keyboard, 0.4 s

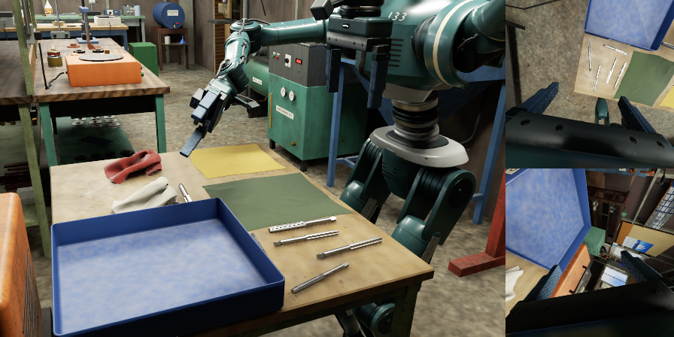R -120 284 898, -37 40 -84, 29 -81 -51, 110. L 168 162 755, 0 100 0, -40 0 92, 110. Base. Camera 518, 1 37 93, 100 -2 0

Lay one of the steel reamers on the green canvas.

R> a13 f45 w46 i11 e22 l19
